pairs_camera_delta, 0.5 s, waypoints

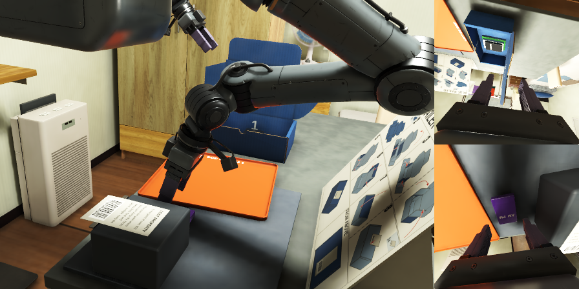R -95 100 803, -37 82 44, -30 35 -89, 68. L -25 -328 1271, 61 79 8, 33 -34 88, 55. Base. Camera 1403, 7 -92 -38

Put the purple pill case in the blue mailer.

R: position x=+0 y=+39 z=+15 rotation rx=+0.9 ry=-0.6 rz=-0.7 grip=-6 | base forward=+0 left=+0 turn_left=+0.0
